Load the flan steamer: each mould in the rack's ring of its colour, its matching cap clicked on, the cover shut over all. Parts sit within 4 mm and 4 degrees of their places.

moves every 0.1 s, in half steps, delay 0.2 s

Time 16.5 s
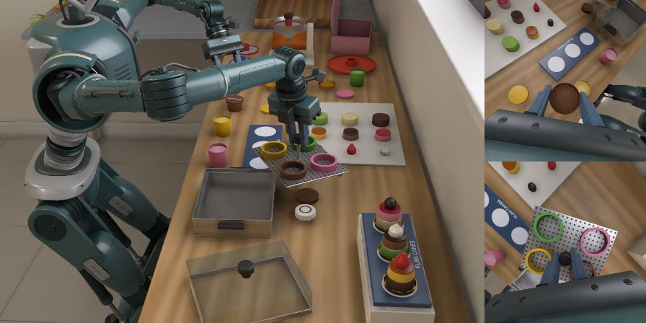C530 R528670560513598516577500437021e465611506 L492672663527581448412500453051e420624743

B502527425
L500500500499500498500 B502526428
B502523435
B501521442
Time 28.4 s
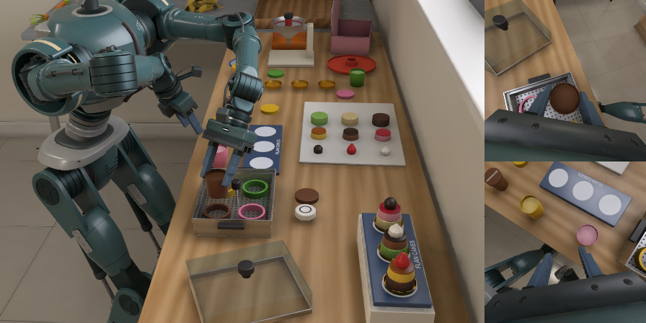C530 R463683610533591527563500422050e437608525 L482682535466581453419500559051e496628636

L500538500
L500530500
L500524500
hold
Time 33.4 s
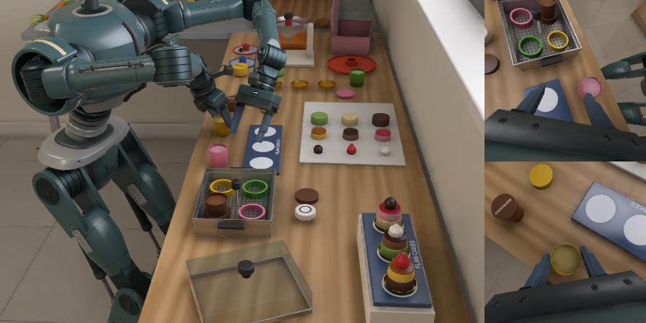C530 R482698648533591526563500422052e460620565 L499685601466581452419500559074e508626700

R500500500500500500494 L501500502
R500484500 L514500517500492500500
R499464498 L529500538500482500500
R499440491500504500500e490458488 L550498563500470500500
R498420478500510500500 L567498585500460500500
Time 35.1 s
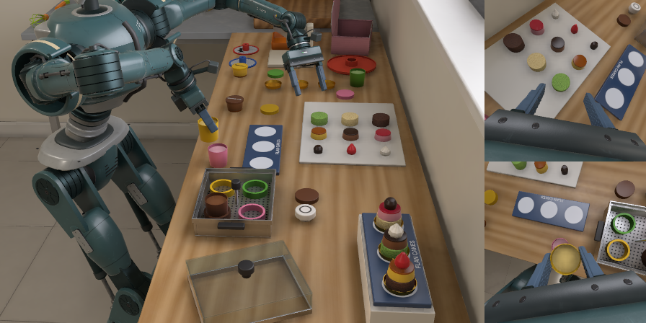C530 R475675592540590514532500405051e427606517 L553683672527581448412500453074e478630744

R488496396500518500500 L578496607500454500500
R488496401498516501500 L577498605500454500500
R491496420498512501500 L576498606502452499500
R494496442500510500500 L577496608502452499500
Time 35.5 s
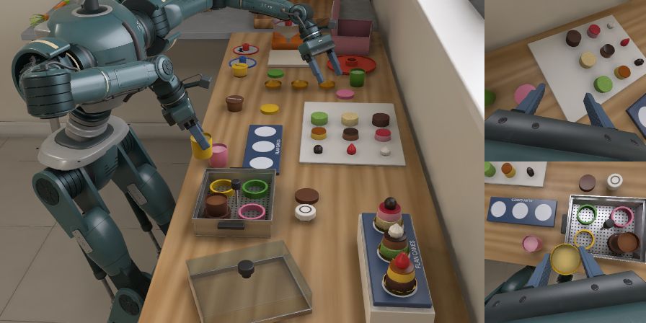C530 R473674572542590510522500402051e411609507 L567683692542581459430499428074e476630745

R495498467 L577498608502454499500
L574498604502454499500e534490471
L561498587500462500500e534488471
L547496565499472498500
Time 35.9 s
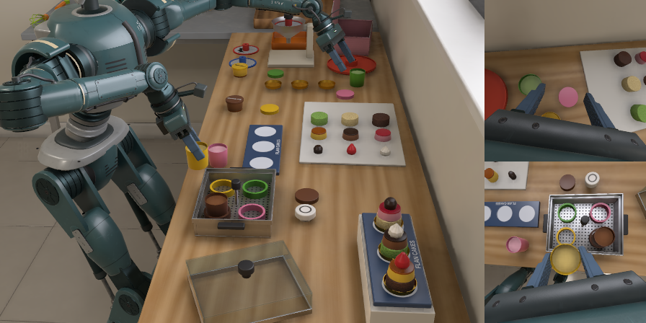C530 R471673561542591507516500401051e398613503 L586682719554581479464500407074e482629741

L526498536502484499500
L510500512
hold
hold
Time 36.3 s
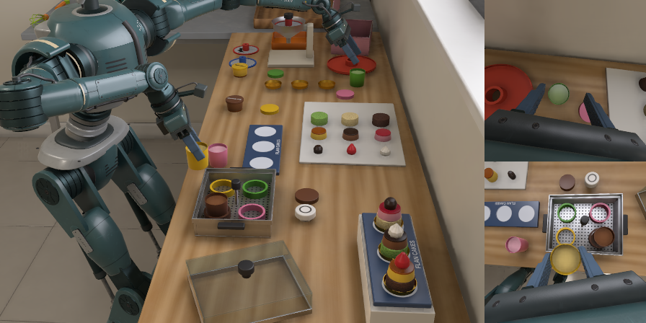C530 R471673561542591507516500401051e398612503 L592682729557581486477500403074e486628737

R521506503 L497516507
R545514507e545492514 L500534514
R560526509 L508550512
R560538509 L513554501
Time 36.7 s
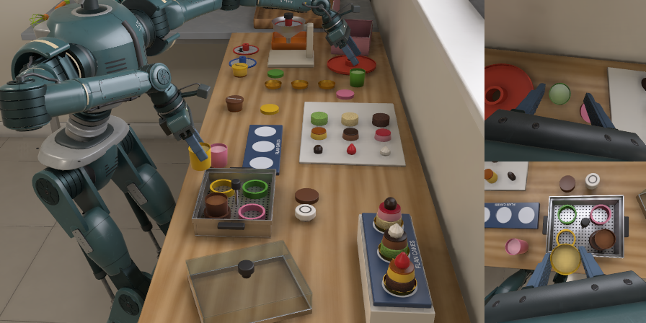C530 R474674561542591507516500401051e400612503 L592684730557581486477500403074e486629737

R539554506 L514546496
R516564502 L512538497
R503554501 L506522498
R498540501
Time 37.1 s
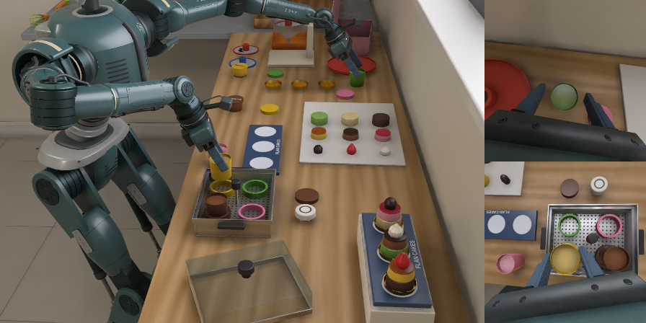C530 R485686563541591507516500401051e413616506 L595696730557581486476500403074e491633732

R497530499e509510503
R500526500
R500516500 L500500500
hold
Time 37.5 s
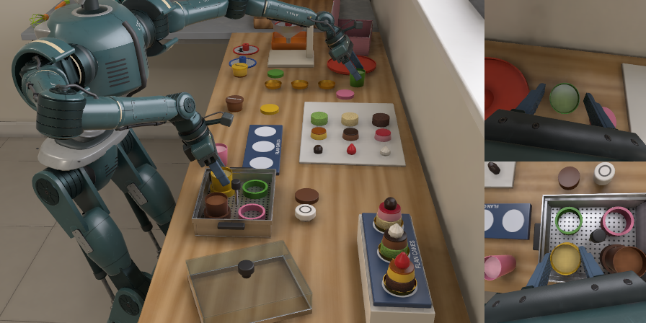C530 R485694563542591507516500401051e415619507 L595697730557581486477500403074e491634732

hold
R500500500500500500500
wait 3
R500500500500500500514 L500500500500500500473
hold
hold
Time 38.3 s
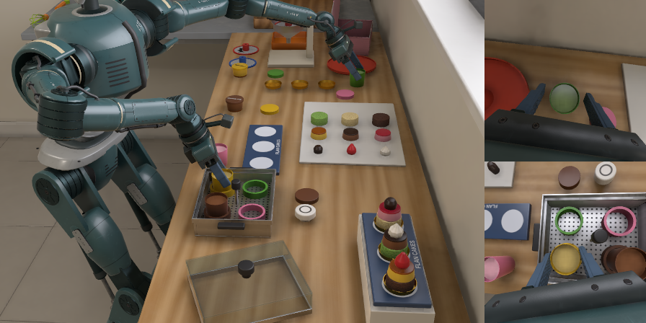C530 R485694563542590507516500401051e415620506 L595697730557581486477500403074e491634732

hold
hold
hold
R500492500 L500490500
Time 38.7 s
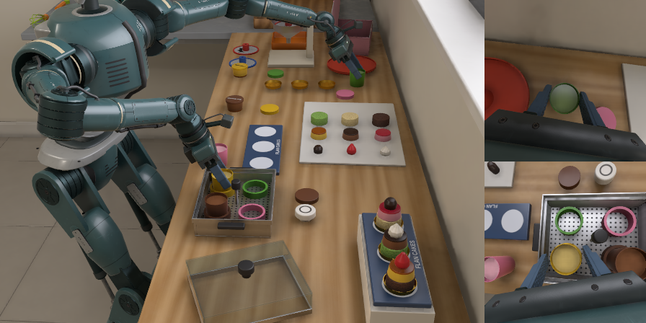C530 R485694563542590507516500401065e415620506 L595697730557581486477500403051e491634732

R499474498498500501500 L499468498500500500495
R498452504499500503500 L490444492
R494430520500500504500 L470430476
R491430541498500508500e520452520 L451434460
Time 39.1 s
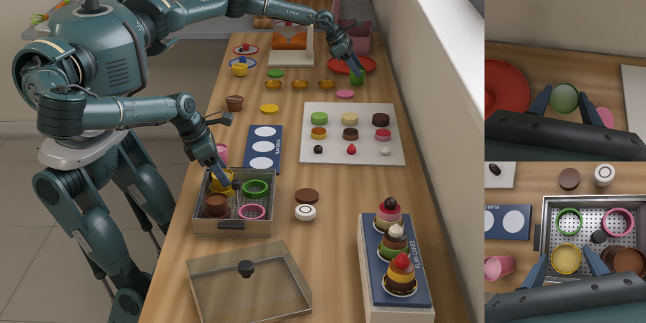C530 R485690563542591507516500401065e414617507 L595692730557581486477500403051e489631734

R487452568498500511500e547454536 L436450446
R485480588498500511500e566466548 L428468440
R485502595498500511500e576478556 L426476436
R484514594499500513500e578488562 L424480435
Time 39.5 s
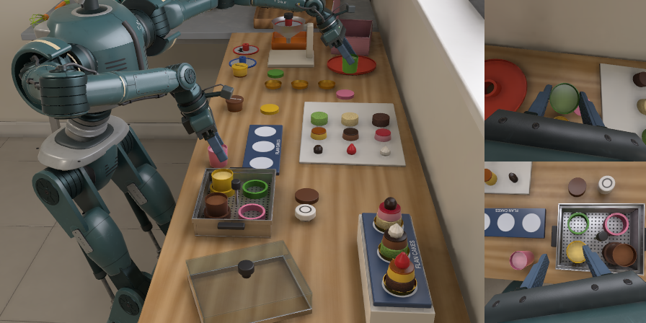C530 R483678574536593506516500401065e423608514 L583680720557581487477500403051e477629744

R483520592499500513500e575494568 L423484436
R484522589499500510500 L427486438
R487516572500500507500 L440488451
R491510549500500507500 L458492465
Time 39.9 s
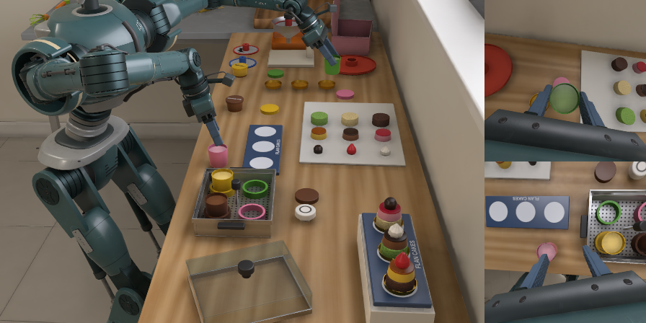C530 R479681595527596504516499401065e439606528 L567675706558581487477500403051e468632750

R495506522 L480498480
hold
L500500500
hold
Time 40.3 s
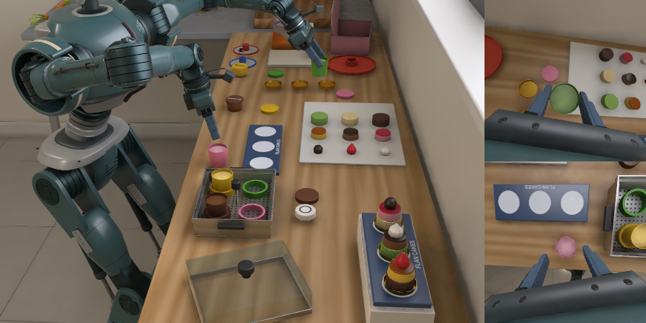C530 R478683604524597504516500401065e444607534 L559674700557581487477500403051e467632750

R503506501500500500509
R504522500 L500500500
R504540500
R507554500
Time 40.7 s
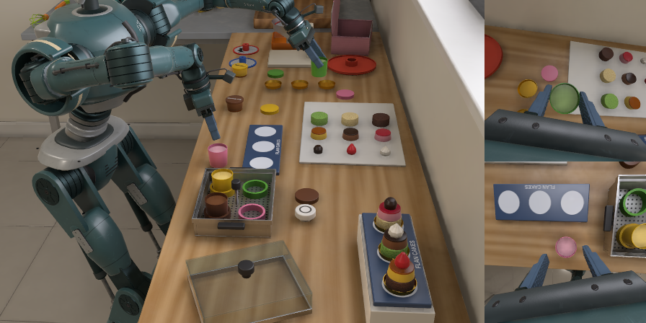C530 R478684604524597504516500401070e445608534 L559674700557581486477500403051e467632750

R507558500
R506550501
R503532501
R503514501
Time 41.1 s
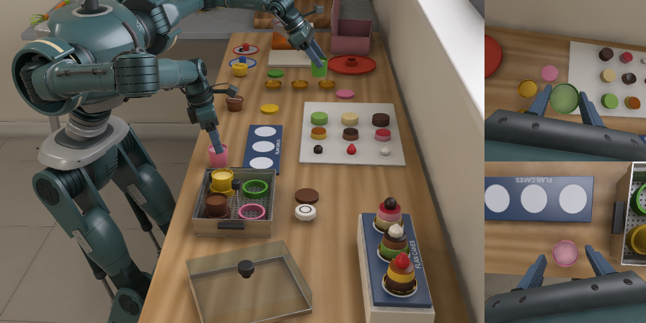C530 R479695604523597504516500401074e448615535 L559674700557581486477500403051e467632750

R500504500
hold
hold
R500500500500500500473
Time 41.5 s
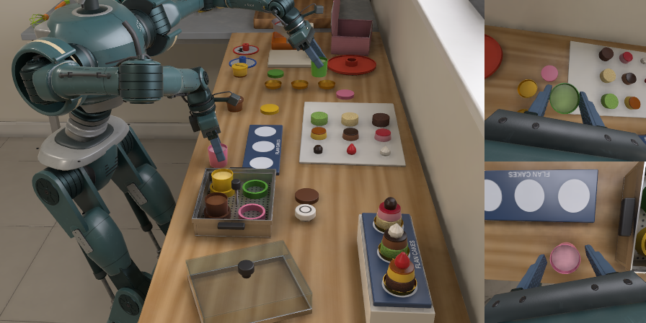C530 R480698604524597504516500401074e448616535 L559674700557581486477500403051e467632750

hold
hold
hold
hold
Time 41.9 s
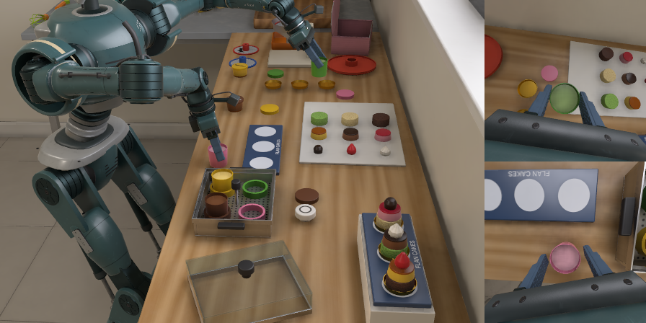C530 R480698604524597504516500401064e448616535 L559674700557581486477500403051e467632750

hold
R500494500 L496500491500502500500
R500480500500500500495e496480500 L483500466500506500500
R501462497 L470498439500512500500
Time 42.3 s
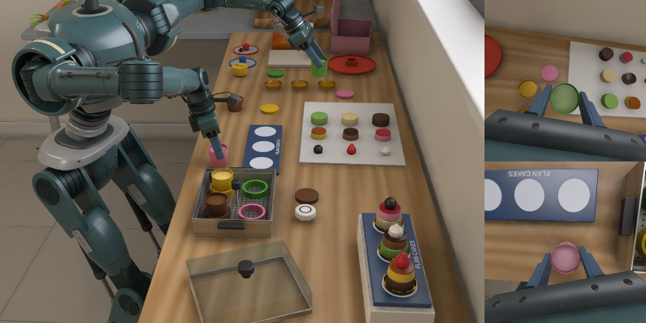C530 R480698604524597504516500401051e448616535 L559674700557581486477500403051e467632750

R500444496 L460498416500518500500
R501434487500502500500 L453498402500520500500
R504436473 L451498398500522500500
R507442460500504500500 L451498398498522501500
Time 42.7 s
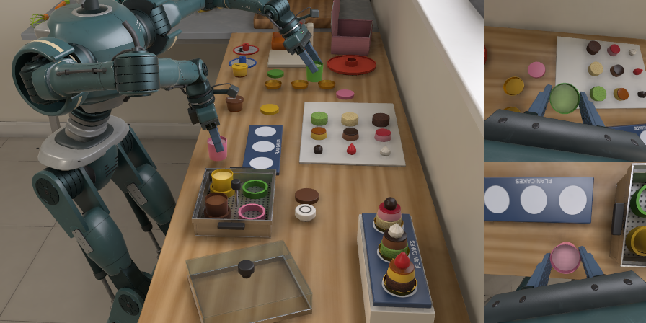C530 R480691603524597504516500401051e446611534 L554674688556581482468500405051e469631749

R510452446 L451498398498522501500
R512462437500504500500 L449498399500522500500e543478467
R512472430 L449498399500522500500e549474461
R511478429500504500500 L451496398500520500500e556474450
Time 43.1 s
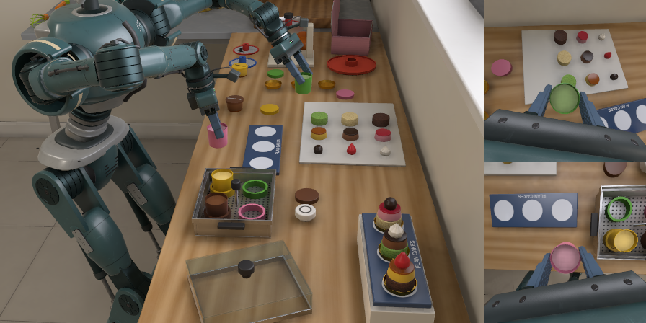C530 R481678595524597503514500401051e438606527 L543674665552581473453500412051e477629745

R513484428 L451498398500520500500e557476444
R513488428500504500500 L451498398500522500500e555474438
R513488428 L449498399498522501500
R513488428497504499500 L450498401498522501500
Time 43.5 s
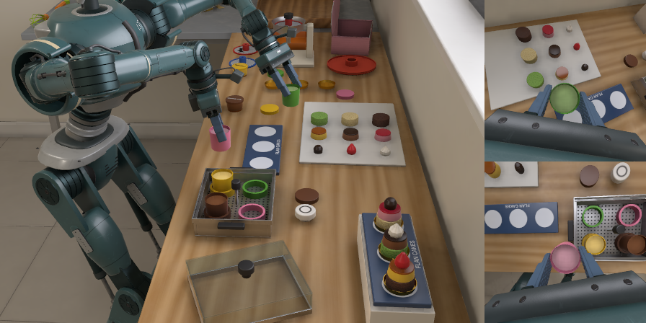C530 R484673580524597503511500401051e428605518 L532673643547581465440501420051e489623734

R513486428 L450498401500522500500
R513488428500504500500e463502479 L452498400500522500500e545480411
R512488426500504500500 L451498398500522500500e539480408
R511488429499504498500 L450498401500520500500e532486406
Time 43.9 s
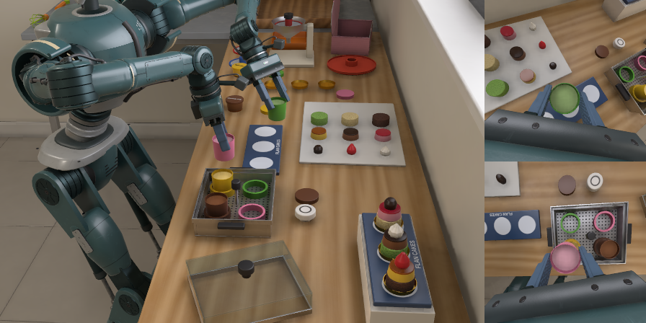C530 R487670564524597502509500400051e420608512 L521673620540581458428500431051e500619718

R513492428 L450498401498520501500e525490406
R513498428500504500500 L450496401497522499500e516492404
R510506431 L450496401499522498500e511492407
R510514441498502501500 L452498407500520500500
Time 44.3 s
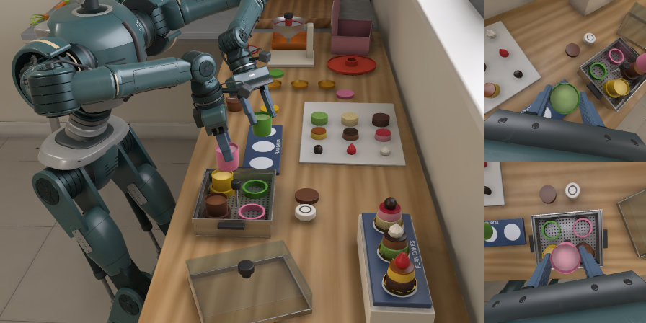C530 R489668547524597501506500400051e412609508 L511673598533581452418500443051e507615696

R507524462 L460498423500516500500
R504524483499502498500 L473498446498512501500
R500514496 L488498474498506501500
hold
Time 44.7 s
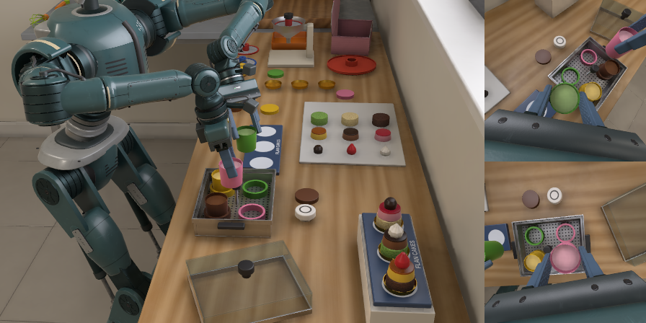C530 R491671535523597501504500400051e410612506 L500672578526581448410501456051e509615677

hold
hold
L510504479
L521510455
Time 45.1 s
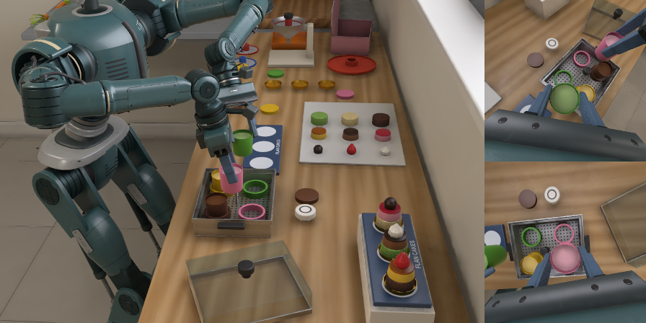C530 R491673535524597500503500400051e409613506 L499672574524581446409500459051e509615674

L529518438
L531526434e492516443
L523548454
L510564479499500498500
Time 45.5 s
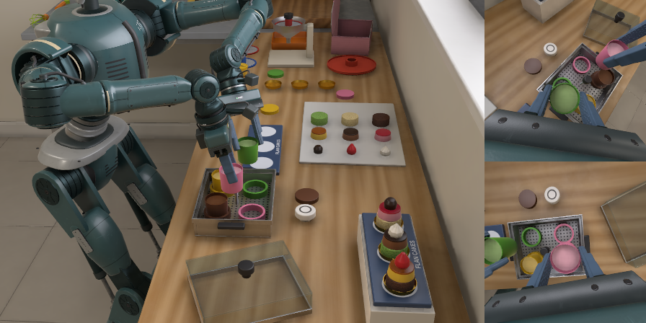C530 R491673535524597500503500400051e409613506 L503674566524581447409500459051e508618667

L504560495
L500544500
R500498500 L498534501
L500528500
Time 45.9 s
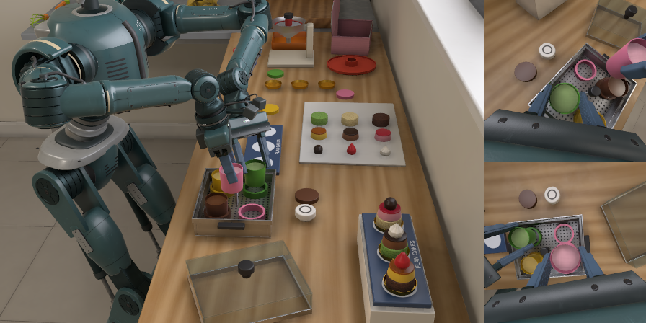C530 R491673535524597500503500400051e409613506 L506686559524581447409500459051e507624660

L500516500
hold
hold
L500502500500500500514
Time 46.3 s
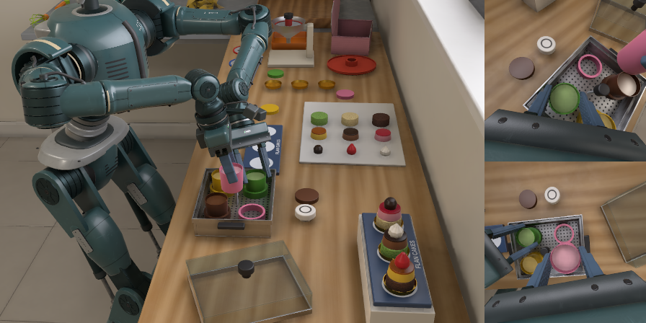C530 R491673535524597500503500400051e409613506 L506692559525581446409500459051e507628659

hold
hold
hold
L500486500
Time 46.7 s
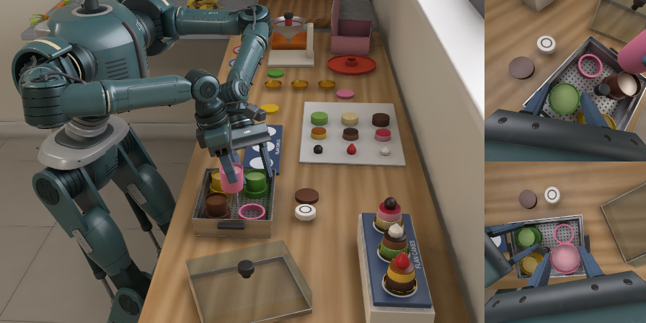C530 R491673535524597500503500400051e409613506 L506692559525581446409500459065e507628659

L499460503
L503442527501496502500e504458528
L509440566504490502500e507450555
L512456597507484503500
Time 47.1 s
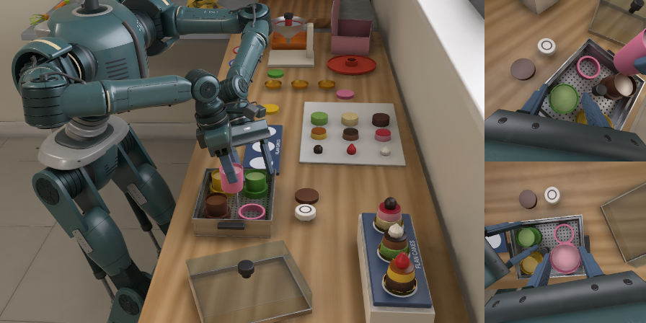C530 R491673535524597500503500400051e409613506 L506688559525581446409500459065e508626660

L514478617507480503500
L514498624507480503500
L513506627508480505500e496492605
L513510627506480506500e487496606
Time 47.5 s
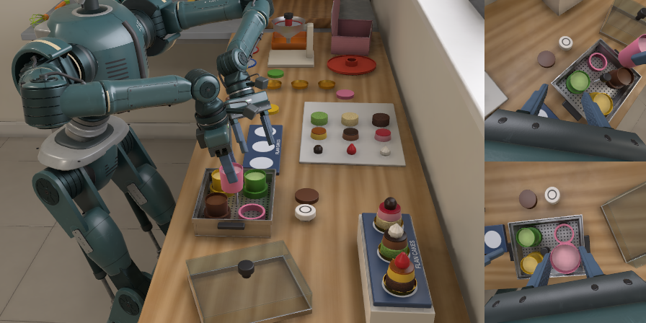C530 R491673535524597501503500400051e409613506 L509679582529583453415500447065e509618682

L513510627506482506500e478500610
L513510627508482505500
L514508624508480505500
L513510627506480506500
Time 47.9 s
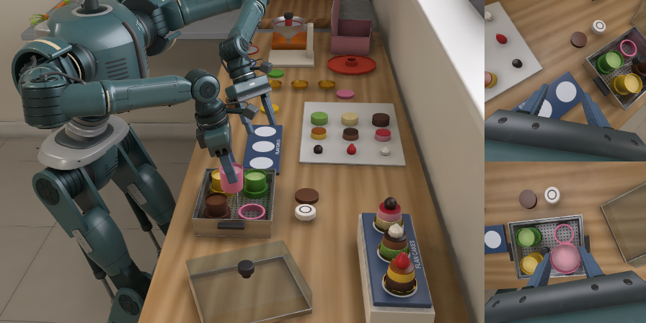C530 R491673535524597501503500400051e409613506 L512680610533586461423500436065e505618706

L513510627506480506500
L512510626506480506500e426522607
L513508623506482506500e416526599
L512508626506482506500
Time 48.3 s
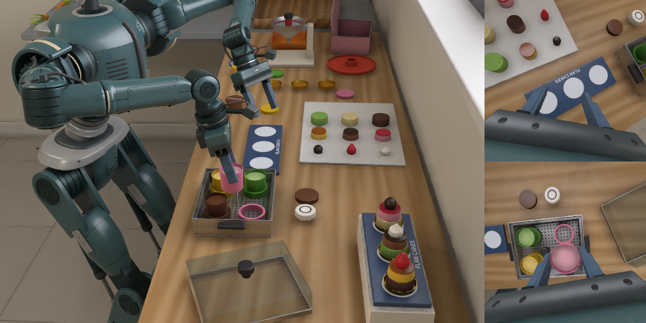C530 R491673535524597501503500400051e409613506 L514682634534588468432500426065e495622726

L513510627506480506500
L513510627504480507500
L513508627504480507500
L512508626506480506500e400542541
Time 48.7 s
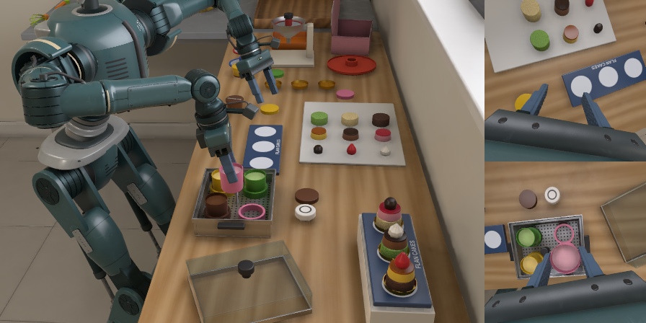C530 R491673535524597501503500400051e409613506 L517684665534591477445500417065e469631749

L512508626505480504500e408542526
L514508624503480505500e417534518
L512508626504480507500e431522511
L512506626504482507500e442518506
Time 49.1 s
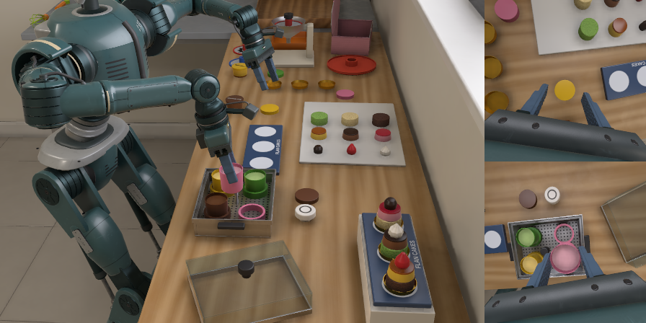C530 R491673535524597501503500400051e409613506 L519686693533593484458500409065e448640756

L513506623504482507500e454516503
L512508626503480508500e465510501
L512508626502480506500e478504500
L511508621503480505500e484500501
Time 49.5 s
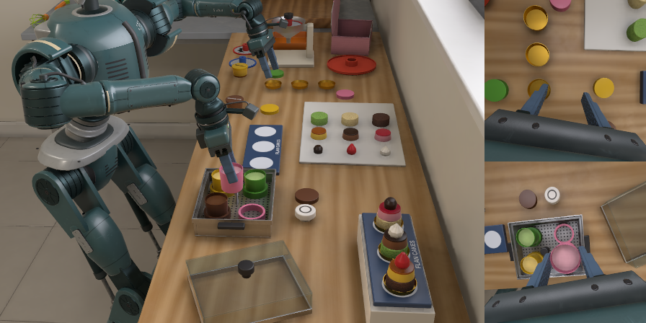C530 R491673535524597501503500400051e409613506 L522687720529595491471500404065e437643757

L511506621503480505500e496498500
L510506608503484505500e503496501
L507506581503488505500e507498500
L506502551502492503500
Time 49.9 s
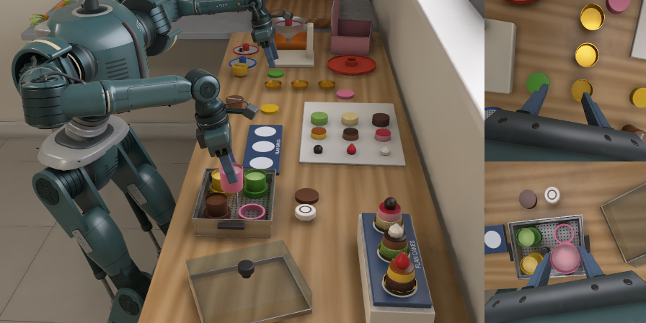C530 R491673535524597501503500400051e409613506 L523689744526596495484499401065e435643757

L504500521
hold
hold
hold
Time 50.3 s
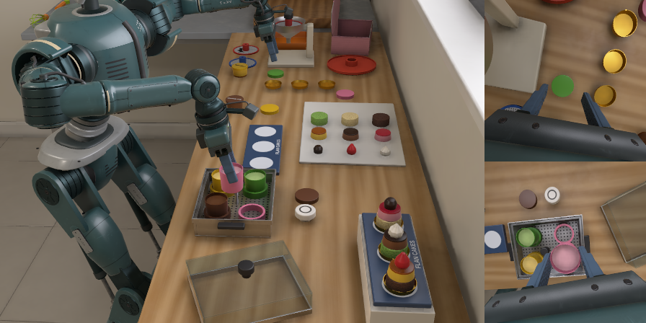C530 R491673535524597500503500400051e409613506 L524690757524597497490500400065e437643757

R520508501 L501518502500500500513
R537518502 L502538503
R545534504 L502556503
R545548504500500500500 L504562502e506508498
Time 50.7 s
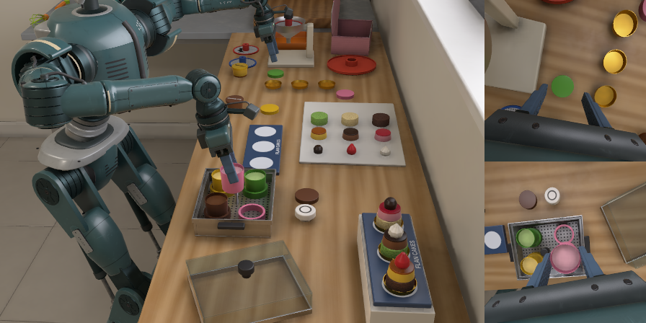C530 R494674535524597501503500400051e413614507 L524692757524597498490500400075e437643757

R527558502 L506552501e503510498
R510560501 L504540500
R502548499 L502520499
R500536500 L500506500
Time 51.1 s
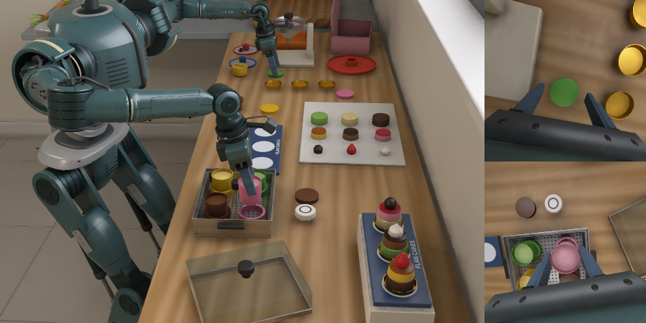C530 R502686535524597501503500400051e420619509 L526704757524597498490500400078e438644757

R498528501
R498524501
R498514501
hold
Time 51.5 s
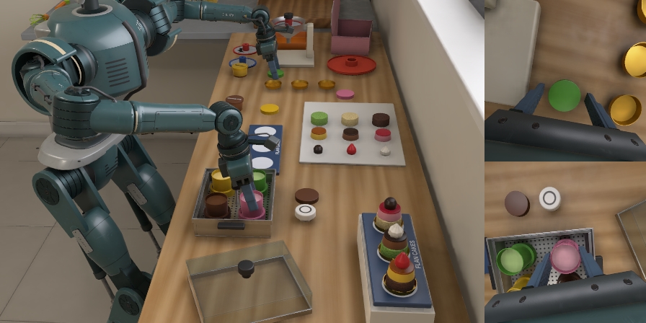C530 R502693535524597501503500400051e421621509 L526706757524597498490500400078e438644757

hold
R500500500
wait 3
R500500500500500500514 L500500500500500500460
L500500500500500500460
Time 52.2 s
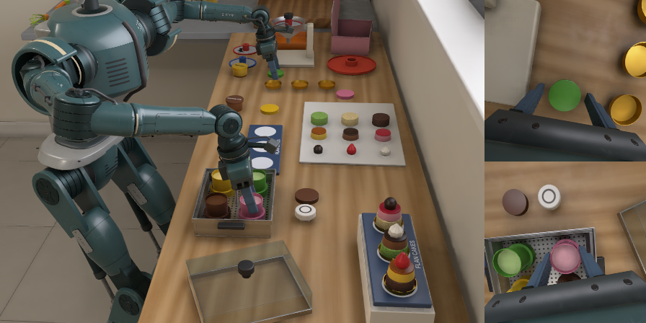C530 R502694535524597501503500400051e421622509 L526706757524597498490500400078e438644757

L500500500500500500460
L500500500500500500460
L500500500500500500490
L500500500500500500490
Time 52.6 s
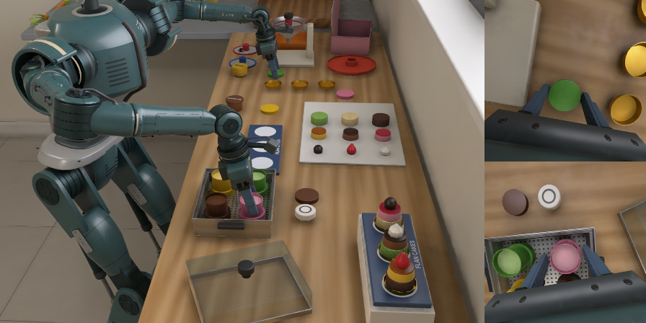C530 R502694535524597501503500400065e421622509 L526706757524597498490500400058e438644757

R500494500 L500490500500500500490
R500482500 L501464497
R497464499 L497442481500504500500
R491442497 L492434443500512500500e496498500
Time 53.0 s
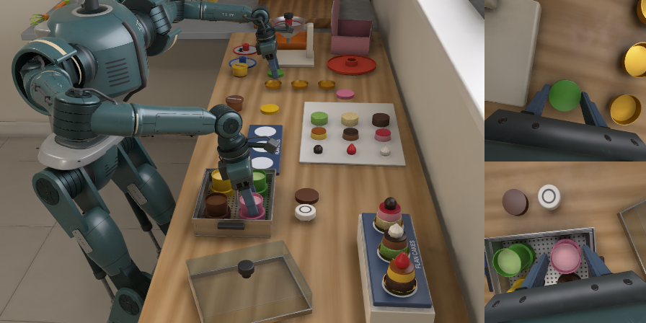C530 R502694535524597501503500400065e421622509 L526705757524597498490500400057e438644757

R476432489 L488440408500518500500e500498500
R454442480 L486460386500520500500e507496500
R432466472 L484480375498520501500e516498499
R426490469 L483488370498520501500e528492499
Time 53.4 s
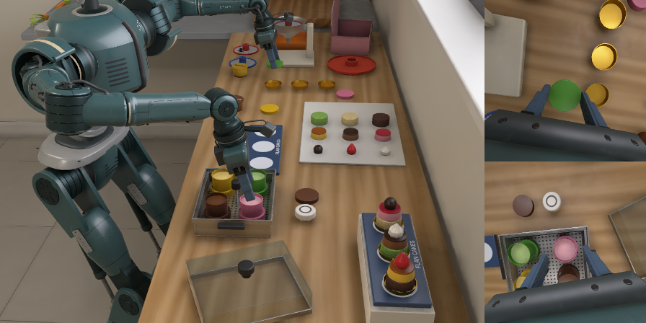C530 R499682534524597500503500400065e417617508 L524692746524597496482500402057e437643757

R432506472 L481492372498520501500e537488498
R446512480 L483496370498520501500e549488495
R465508487 L484494372500520500500
R486504493 L482494373500522500500
